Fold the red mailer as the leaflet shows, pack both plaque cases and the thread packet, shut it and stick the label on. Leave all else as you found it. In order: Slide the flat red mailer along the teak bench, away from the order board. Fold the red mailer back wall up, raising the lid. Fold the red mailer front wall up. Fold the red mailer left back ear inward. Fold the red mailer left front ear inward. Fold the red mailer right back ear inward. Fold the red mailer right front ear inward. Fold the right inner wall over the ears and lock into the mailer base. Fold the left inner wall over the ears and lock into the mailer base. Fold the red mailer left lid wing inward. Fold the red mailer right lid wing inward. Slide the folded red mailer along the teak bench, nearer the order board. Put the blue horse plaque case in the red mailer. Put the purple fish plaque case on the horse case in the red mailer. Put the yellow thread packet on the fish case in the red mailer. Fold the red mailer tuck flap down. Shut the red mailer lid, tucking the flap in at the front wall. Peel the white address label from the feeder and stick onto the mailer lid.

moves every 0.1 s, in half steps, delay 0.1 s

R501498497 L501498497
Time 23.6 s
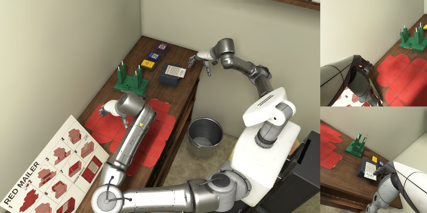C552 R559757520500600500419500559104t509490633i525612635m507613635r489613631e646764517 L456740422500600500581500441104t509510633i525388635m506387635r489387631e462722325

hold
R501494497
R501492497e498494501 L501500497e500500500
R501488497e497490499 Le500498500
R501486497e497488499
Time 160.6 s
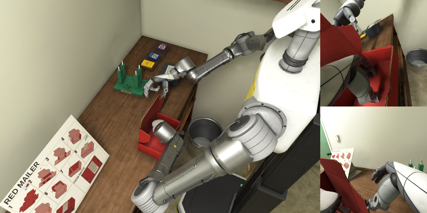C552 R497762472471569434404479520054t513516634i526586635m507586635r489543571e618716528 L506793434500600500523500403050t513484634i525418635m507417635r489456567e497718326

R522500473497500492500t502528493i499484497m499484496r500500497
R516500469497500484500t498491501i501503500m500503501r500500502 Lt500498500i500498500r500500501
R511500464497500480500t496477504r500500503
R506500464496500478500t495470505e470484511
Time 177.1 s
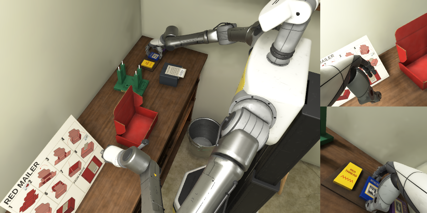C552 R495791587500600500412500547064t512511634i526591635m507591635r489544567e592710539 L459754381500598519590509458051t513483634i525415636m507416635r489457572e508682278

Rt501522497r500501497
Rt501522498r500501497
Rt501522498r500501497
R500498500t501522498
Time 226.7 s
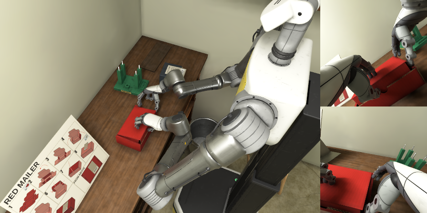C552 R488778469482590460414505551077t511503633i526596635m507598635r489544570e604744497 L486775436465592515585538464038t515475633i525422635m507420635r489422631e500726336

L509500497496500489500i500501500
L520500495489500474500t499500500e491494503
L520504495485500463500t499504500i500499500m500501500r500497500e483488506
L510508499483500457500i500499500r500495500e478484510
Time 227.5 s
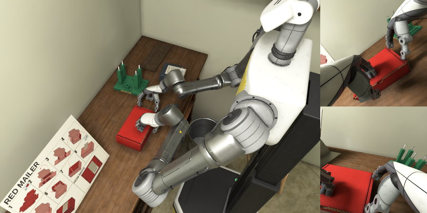C552 R488778469482590460414505551077t511503633i526596635m507598635r489544570e604744497 L491777434497600501592503461040t514477634i525422635m507420635r489421631e496723338

Lm500501500
hold
L500500500m500501499
R502502499 L500486500
R505482502 L500464500
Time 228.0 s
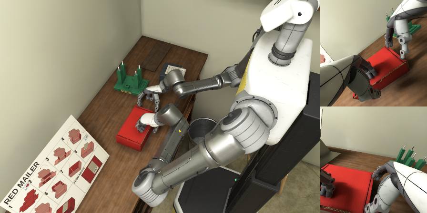C552 R488778469482590460414505551077t511504633i526596635m507598635r489544570e604744497 L491778434500600500592500461039t514477635i525422635m507422636r489421631e496723338

R505462507 L499450498m500499500
R506450506t500499500r500500501 L502446499e481482507
R506462504 L504462499
L502484499498500501500
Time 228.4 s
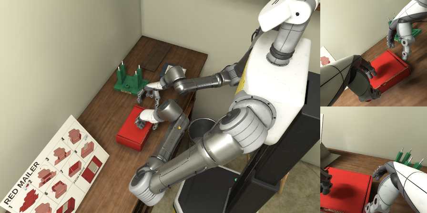C552 R489772470482590460414505551078t511504633i526598635m507598635r489544570e604744499 L491769434500600501592500461039t514477635i525422635m507422635r489421631e494721338

hold
hold
hold
hold
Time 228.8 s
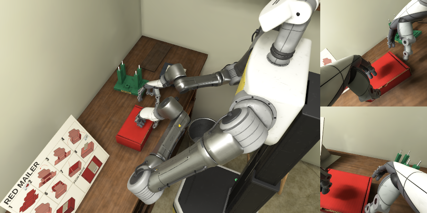C552 R489770471482590461414505551079t511503633i526598635m507598635r489544571e604743499 L491767434500600500592500461040t514477635i525422635m507422635r489421631e493720338

L504498499
hold
L504500499
R501500497
hold
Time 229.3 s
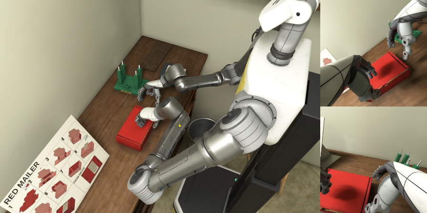C552 R489770471482590461414505551079t511503633i526598635m507598635r489544571e604743499 L491767434500600500592500461040t514477635i525422635m507422635r489421631e493720338

hold
R537492527508498506500t501504500i500496500m500497500 L488496496499514498500t501496499i500501500m500502500r500502500
R571486555519498512500t501508500i500493500m500494500e585484536 L474494492497528497500t501493499i500505500m500505500r500506500
R585484565522498515500t502511500i500490500m500491500 L471492489494534496500t502490500i500508500m500509500r500509500
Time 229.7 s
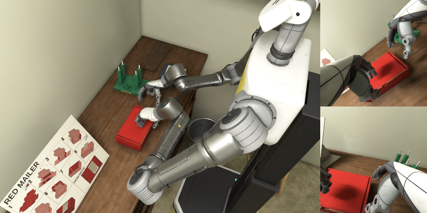C552 R491769473481591463414503551078t511504633i526597635m507598635r489544571e607743500 L490767434500600499591499458039t514477634i525422635m507422635r489421631e492719337

R585486565522496513500t502511501i500489500m500490500 L471494489494536496500t502490500i500510500m500510500r500511500
R582486564522496513500t502511501i500489500m500489500 L469494490496536495500t501494500i500508500r500505500
R580486565522496515500t502510500i500489500m500489500 L467494491496534495500t500494498i499504499m500502499r500505500e468444475
R582486564522496515500t501509500i500489500m500489500 L466494489496534495500t500502500i499500500m500501500r500501500e467440480
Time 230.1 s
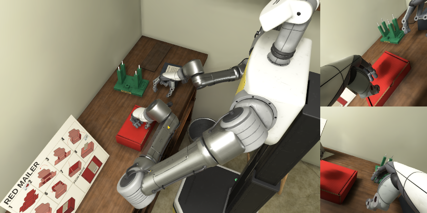C552 R509766488472593477413485548052t513517634i526584635m507586635r489544571e630738507 L483766432503600494576494436017t516465634i525432635m507433635r489432631e485708331

R583486566522496513500t501507500i500496500m500495500 L468494488496534495500t500499501i500502501m500503501r500503500
R585488565522496513500t500502500i500496500m500495500 L468492488495534498500r500502500
R584488563522496515500t500502500 L469492490495534498500t500499500i500502500m500501500
R582486564522496515500t500502500 L469494490496534495500t501488496i499508497m500504498
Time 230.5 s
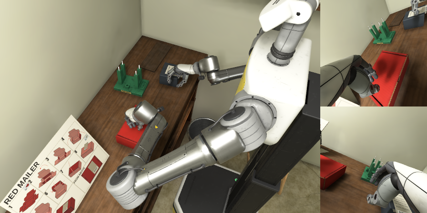C552 R526763502462592492414469541034t515526634i526575635m507576635r489544571e654728508 L476765430503599490557489419014t516464634i525434636m507435636r489435631e479696327

R582486564522496515500t501511498i499495499m499495499r500500498 L468494488496534495500t500499500i500501500m500501500
R582488564522496515500t500501500i500500501m500499500r500500501 L469494490496534495500
R583490566524498513500i500501500 L469494490494534496500
R583490566524498513500m500502501 L468494488494534496500
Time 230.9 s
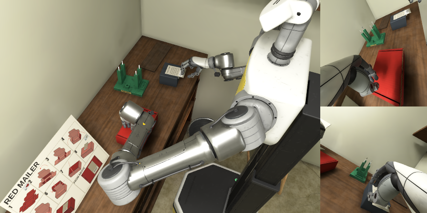C552 R543760517452588505417454532023t516532633i525571635m507572635r489544570e674718500 L469764428503599485534485407008t517461634i525437635m507437635r489435631e474684327

R579490561522498513500i500501500 L471492489496530495500
R551494537514498510500 L483494493499518496500
R519498512 L495496498
hold
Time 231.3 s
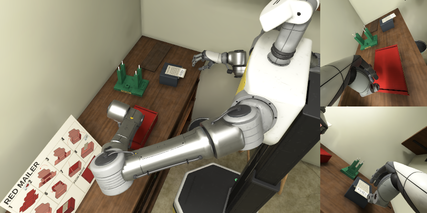C552 R558758529445582516421443523030t515528634i526574635m507573636r489544572e684715487 L463763426503598481513481403010t516462634i525436636m507437636r489435631e470674330

hold
hold
hold
L503498497
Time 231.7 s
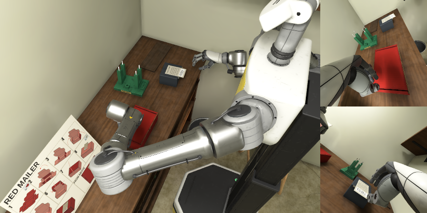C552 R558758530445582516421443523030t515528634i526574636m507574636r489544572e684715486 L463763426503598481513481403010t516462634i525436636m507437636r489435631e470674330

L503498497
hold
hold
R491536503504500518500
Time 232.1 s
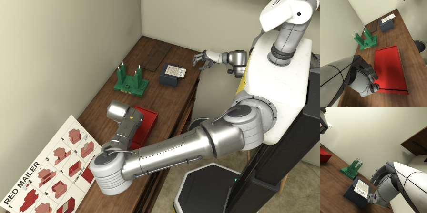C552 R558758530445582517421442523030t515528634i526574636m507574636r489544572e684715486 L463763426503598481513481403010t516462634i525436636m507437636r489435631e470674330

R480574509510500535500
R471586508512500540500
R464578506511500536500
R455552510507500525500e403560467
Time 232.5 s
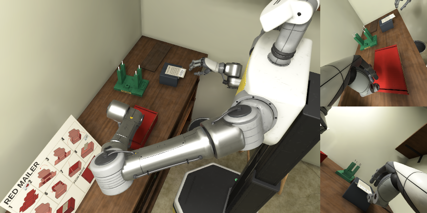C552 R553770532430568521435427519030t515528634i526574636m507574636r489544572e670732467 L463763426503598481513481403010t516462634i525436636m507437636r489435631e470674330

R452524513
R460510512
R471504508
R484498503500500500500
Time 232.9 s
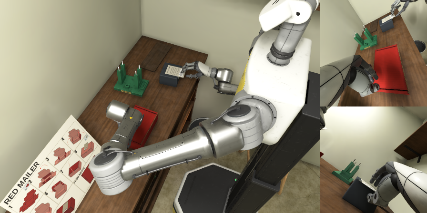C552 R542778535422559523443419516030t515528634i526574636m507574636r489544572e654742465 L463763426503598481513481403010t516462634i525436636m507437636r489435631e470674330

hold
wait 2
Rt500502500i500498500m500498500
Rt501505500i500495500m500494500
Ri500494500
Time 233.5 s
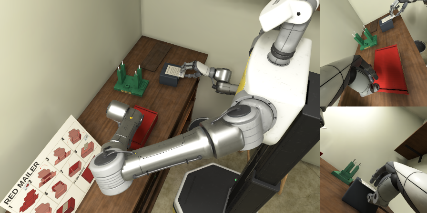C552 R541778535422559523444419516029t515528634i526573636m507573636r489544572e653742466 L463763426503598481513481403010t516462634i525436636m507437636r489435631e470674330

Rt501504500i500494500m500494500
Rt500503501i500494500m500494500
Rt500503501i500494500m500494500
Rt501504500i500494500m500494500
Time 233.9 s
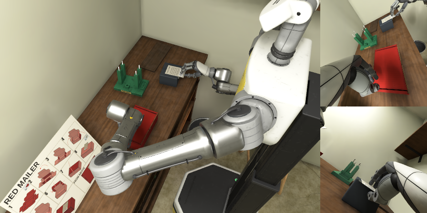C552 R541778535422559523443419516016t516533634i526566636m507566636r489544572e653742466 L463763426503598481513481403010t516462634i525436636m507437636r489435631e470674330

Rt501506500i500494500m500494500
Rt501506500i500494500m500494500
Rt501505500i500494500m500495500
Rt500502499i500498499m500498499
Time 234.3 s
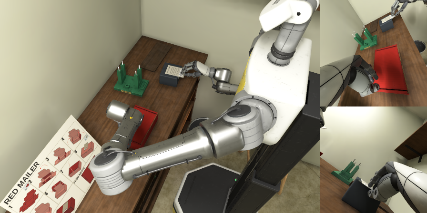C552 R541777535422559523444419516004t516538635i526559636m507559636r489544572e653742466 L463763426503598481513481403010t516462634i525436636m507437636r489435631e470674330

Rt501513495i498494497m499493496r500500498
Rt503525490i497489494m499487492r500500497
Rt504533485i496487493m499485491r500500497
Rt504531486m499485491r500500497
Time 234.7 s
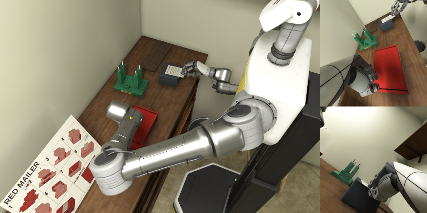C552 R541777535422558523444419516001t517540634i525556636m506558636r489544570e653742466 L463763426503598481513481403010t516462634i525436636m507437636r489435631e470674330

R501504497t503527487i496485492m498483490r500500497
R509496495t502525488i497484492r500500497
R517486494t502525488r500500497
R530474489t502524489i498484493r500501497
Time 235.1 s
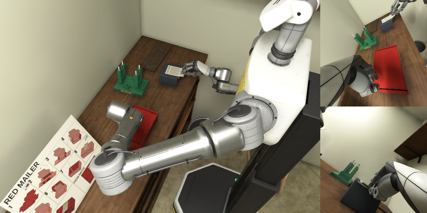C552 R541776535422558523444419516000t518544633i524557635m503558635r489544566e653742466 L463763426503598481513481403010t516462634i525436636m507437636r489435631e470674330

R544460486499502496500t501525488m503485492r500501497
R554442485496502489500t501524488m503490494r500501497
R560428483492500477500t501525488m501490495r500501497
R562420482492500471500t500525488i497486494m498490495
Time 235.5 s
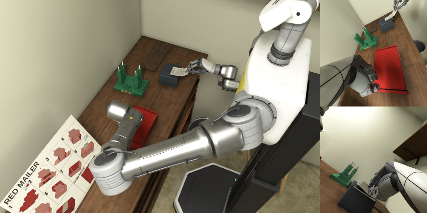C552 R549768533425562523441421518000t518544633i525555635m507554633r489545562e664736464 L464763426503598481513481403010t516462634i525436636m507437636r489435631e470674330

R558424484492500471500t500525488i497487494r500501499
R538452487494498483500t500526488
R514482493498498494500t500526488
Rt500526488
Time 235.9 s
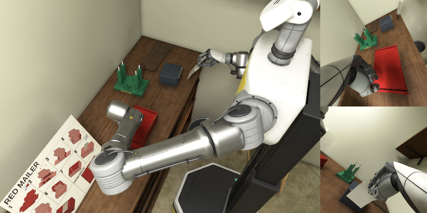C552 R561754529438577518427436522000t518544633i526555635m504554634r489546560e685717477 L463763426503598481513481403010t516462634i525436636m507437636r489435631e470674330

Rt499526488
Rt499526488
Rt499526488
R487496481499500498500t499525488
